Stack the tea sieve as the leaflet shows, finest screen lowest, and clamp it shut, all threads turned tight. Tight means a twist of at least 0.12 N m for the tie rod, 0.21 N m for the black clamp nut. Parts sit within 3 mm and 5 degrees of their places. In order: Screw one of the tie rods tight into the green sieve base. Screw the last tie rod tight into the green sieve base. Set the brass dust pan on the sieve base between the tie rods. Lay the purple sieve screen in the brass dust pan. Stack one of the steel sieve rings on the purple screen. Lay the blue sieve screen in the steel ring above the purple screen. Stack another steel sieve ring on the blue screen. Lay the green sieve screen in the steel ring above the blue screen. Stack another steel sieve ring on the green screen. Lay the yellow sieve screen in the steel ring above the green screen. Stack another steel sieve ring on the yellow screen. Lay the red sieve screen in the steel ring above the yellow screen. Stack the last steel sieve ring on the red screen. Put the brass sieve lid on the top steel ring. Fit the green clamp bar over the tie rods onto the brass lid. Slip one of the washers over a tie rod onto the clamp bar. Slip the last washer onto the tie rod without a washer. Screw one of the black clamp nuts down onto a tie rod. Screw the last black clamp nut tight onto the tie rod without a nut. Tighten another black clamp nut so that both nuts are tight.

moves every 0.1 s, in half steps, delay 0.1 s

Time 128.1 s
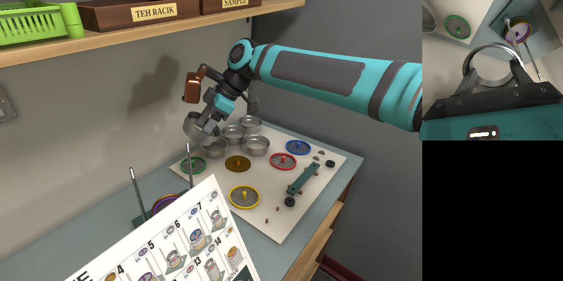C534 R485585398442581495510501400073

R412422442495492524500
R416456438
R426484437
R436508438500500498500
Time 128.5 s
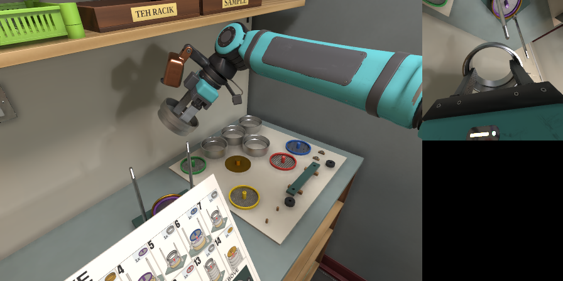C534 R471573388432573490515501401073

R446526440501500492500
R458544445502500486500
R469560451503504480500
R480572459504508476500
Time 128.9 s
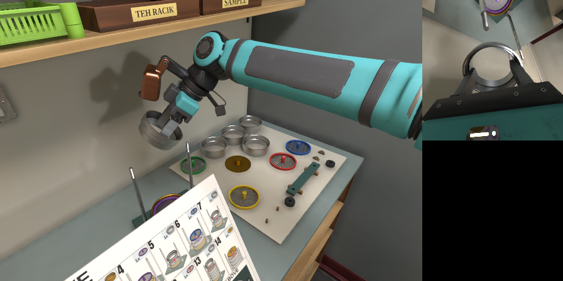C534 R461578378437577491514500401073

R489582464504512470500
R498600469503518460500
R503620476502526448500
R510634481499538438500
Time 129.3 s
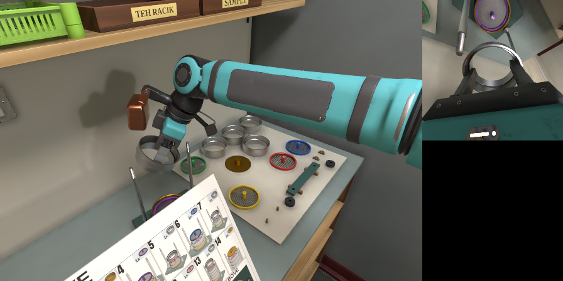C534 R459593372452588497507500400073

R517636485497546434500
R524616484493550440500
R527592482492548453500
R526564484493540467500
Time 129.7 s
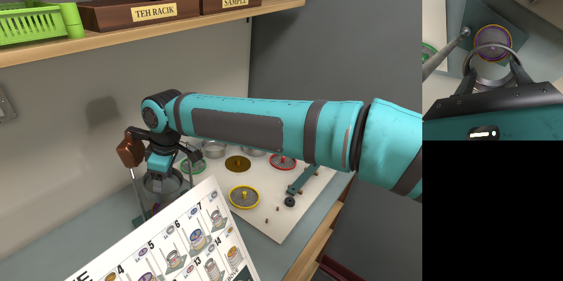C534 R462616370487599503480500402073

R521542485495528479500
R514520492496516489500
hold
hold
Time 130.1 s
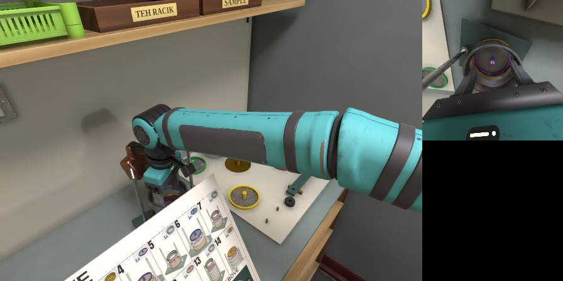C534 R464624367500600501464501407073

hold
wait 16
R503508501
R503518501
R503530501
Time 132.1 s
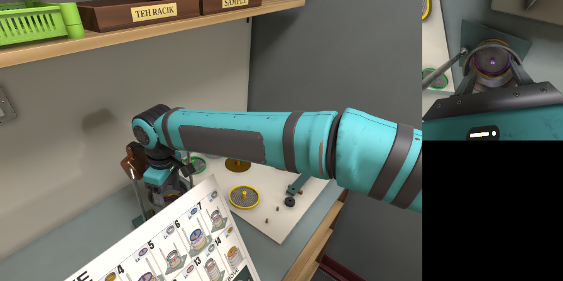C534 R465624368500600500464500407073

R502532499
R502532499
R502528499
hold
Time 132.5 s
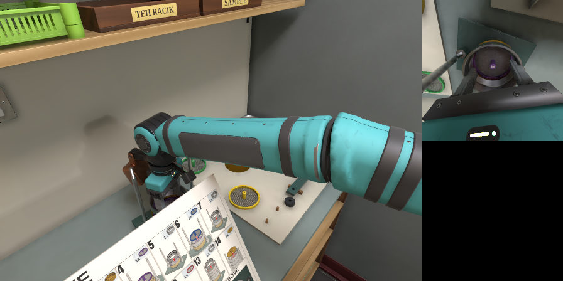C534 R464630368500600500464500407073

R502506499
hold
hold
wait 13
R502498499500500500490
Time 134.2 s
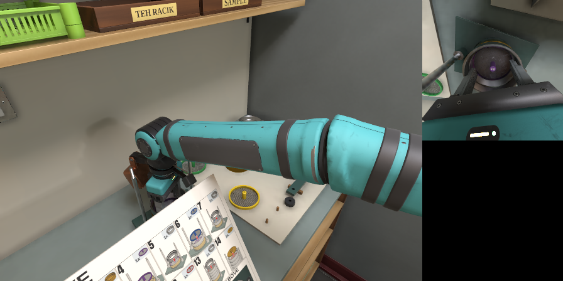C534 R464632368500600500464500407073

R502494499500500500490
R504480499500500500470
R504462499
R507444495500504500500
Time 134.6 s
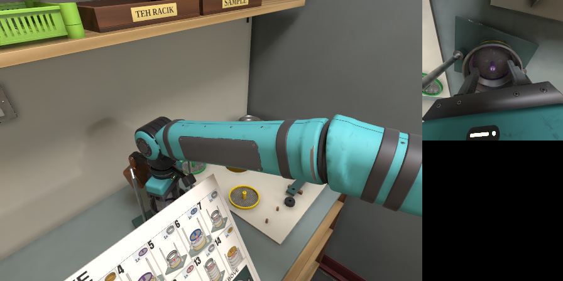C534 R464632368500600500464500407053

R509432490500506500500
R521426477499512496500
R535420464498516494500
R555416455498514494500
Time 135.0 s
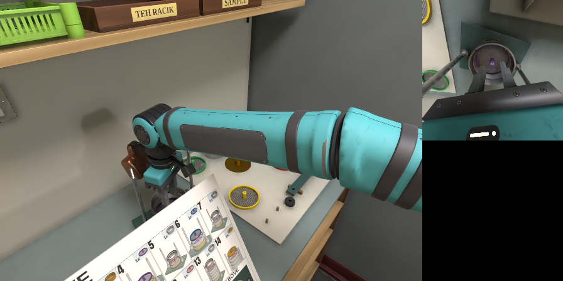C534 R466621366500600500461500408033

R571416457
R577426472499488498500
R579440492499466498500
R584454518498446496500
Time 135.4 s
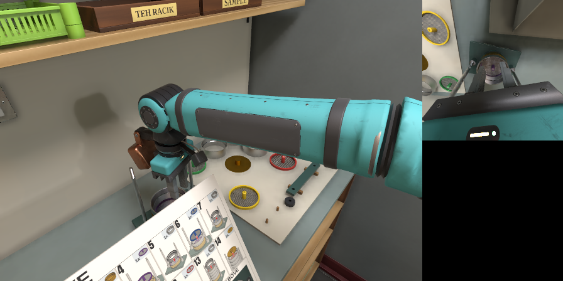C534 R476608359503600499457500410033

R596466534500434494500
R607486542500432494500
R616506540499438496500
R622530543500450500500
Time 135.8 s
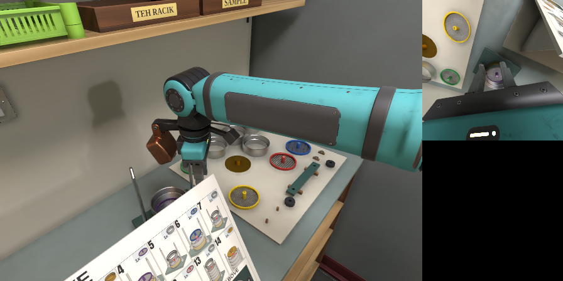C534 R491602364505600500491500400033

R628546550500464502500
R627554568500482504500
R624556585499498504500
R620552602499510504500
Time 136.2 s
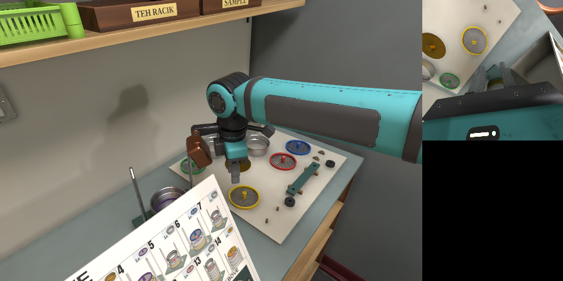C534 R512609372504600501515500401033

R614548611502518502500
R609546618502524502500
R605542623502528500500
R605540625502530500500
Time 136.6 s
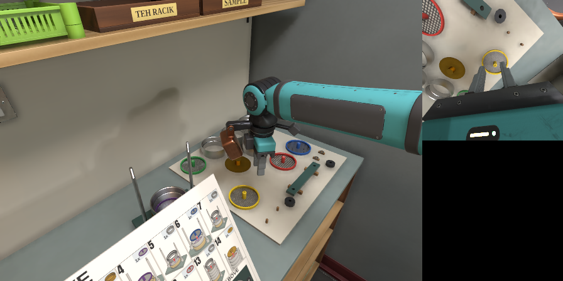C534 R534619393501600500506500400033

R603538626502530500500
R603536627502530500500
R602534627502530500500
R602532627502530500500
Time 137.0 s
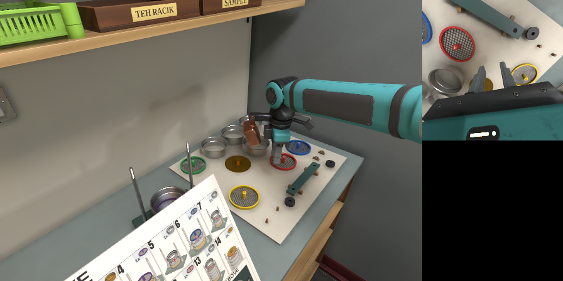C534 R549625412501600500491500400033

R604532627502528502500
R602530626502528502500
R599530623502526500500
R589526609502524499500
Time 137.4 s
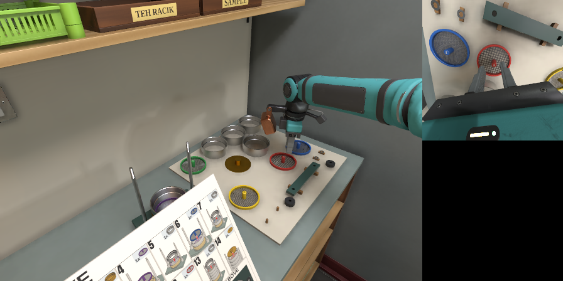C534 R567630433499600500475499403033

R574520592502520499500
R555514568502516499500
R537508548502512499500
R519504527
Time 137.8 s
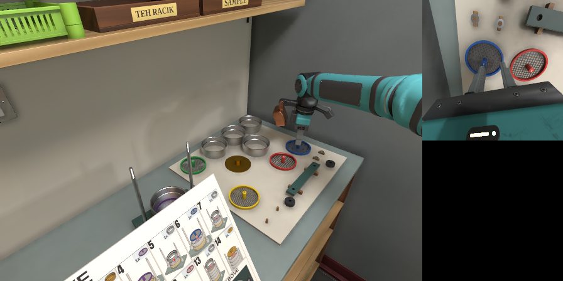C534 R581635450499600500463499407033

hold
hold
hold
hold
hold
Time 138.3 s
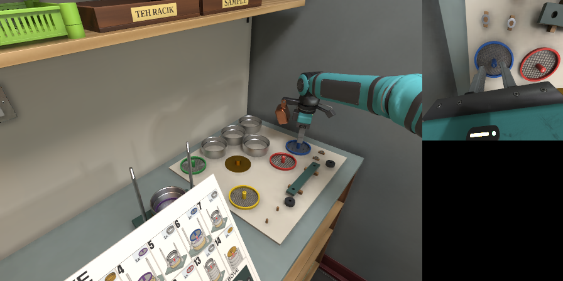C534 R583636454499600500460500408033

R498498496
R496498495
hold
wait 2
R498514496
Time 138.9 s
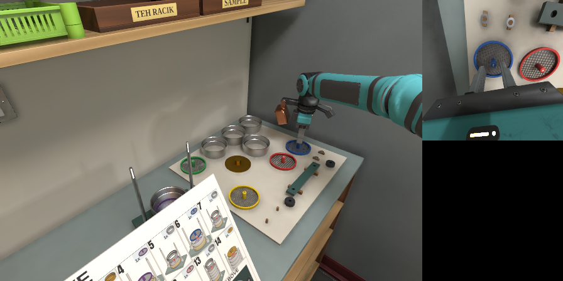C534 R583636454499600500460500408033

R498530494
R498542494
R498540496
R499526498
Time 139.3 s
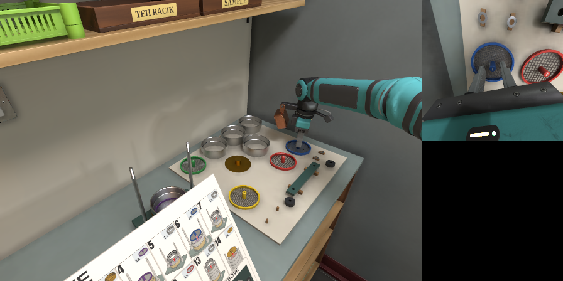C534 R583641453499600500460500408033

hold
hold
R499496498500500500468
hold
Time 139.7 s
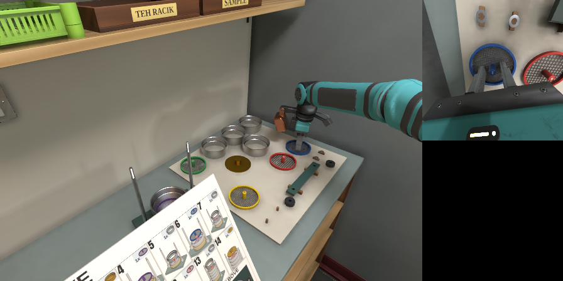C534 R583644453499600500460500408033

hold
hold
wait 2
R499482498
R498466496
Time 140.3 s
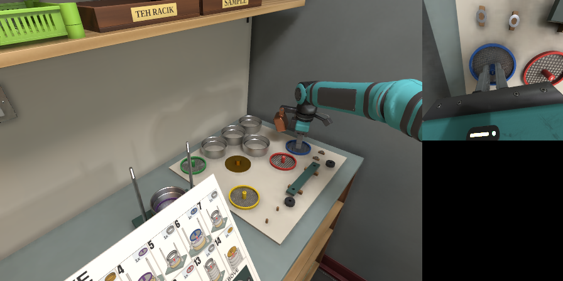C534 R583644453499600500460500408013

R495454493
R488454488
R472462475
R452470460501498502500
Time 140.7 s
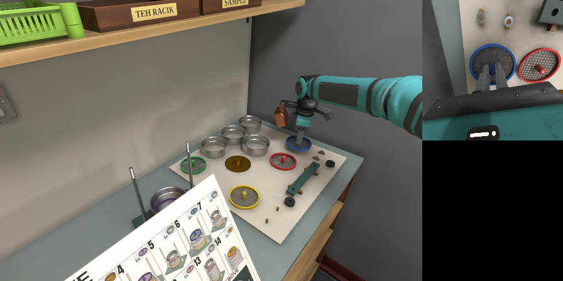C534 R581637452499600500460500408013

R431476441
R416476427502498504500
R406476423501498502500
R402476422501496502500
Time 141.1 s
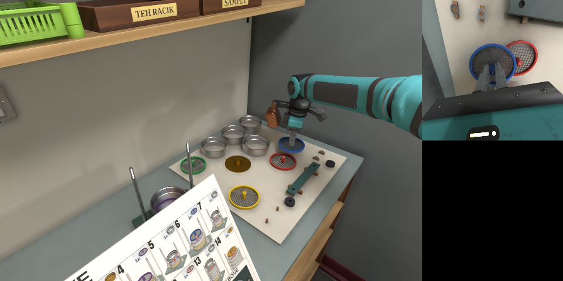C534 R570633443499600501461500408013

R396474422
R386472419
R379468415499496503500
R373464411
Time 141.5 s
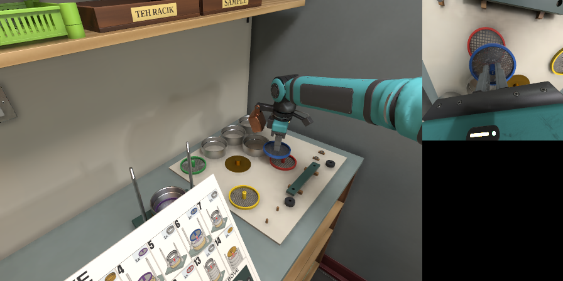C534 R552629430498600501463500407013

R373456409501494502500
R372450408501494502500
R372442412501492502500
R371434418500492504500
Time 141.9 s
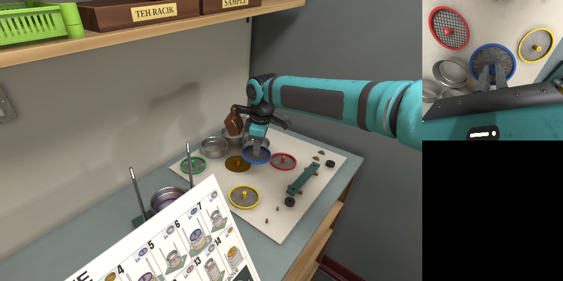C534 R530622415498600502466501406013

R369428430499490504500
R366426442500488506500
R360428460500488506500
R355434471500490506500
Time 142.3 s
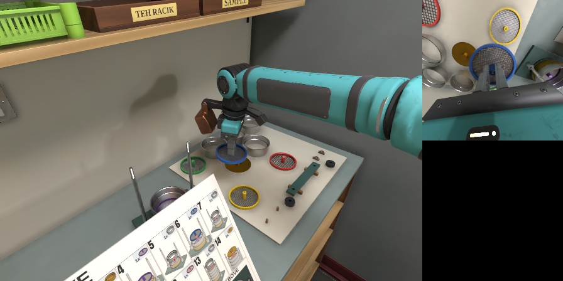C534 R507610403496600502471501404013

R353448480
R358464482501496504500
R377484479501498504500
R395498471501500504500
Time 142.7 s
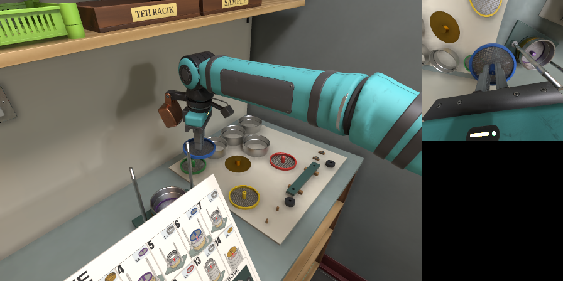C534 R482602399494600502475500403013

R414512462
R426522453500504502500
R440530443500506500500
R452536434498506499500
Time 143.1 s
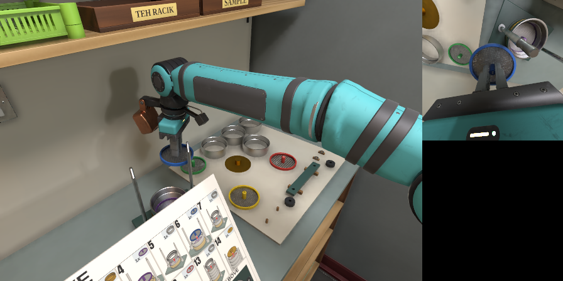C534 R467605393493600502474501403013

R469542426497508497500
R485544417496510495500
R501544412498512492500
R513542414498512492500
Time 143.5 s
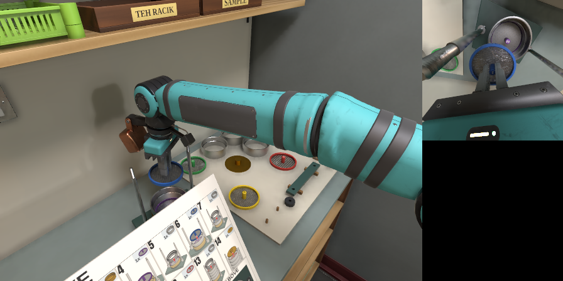C534 R462613380496600501469500405013

R518534428497508492500
R515524448496506495500
R510512471
hold
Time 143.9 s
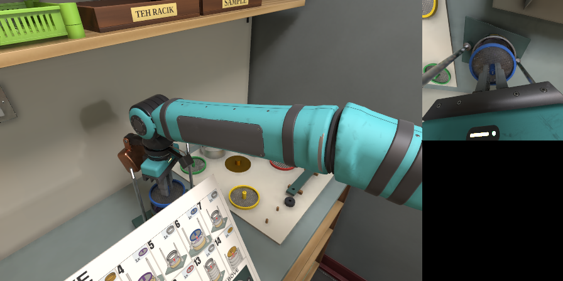C534 R464619368500600500464500407013

hold
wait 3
R504496500
R506496500
hold
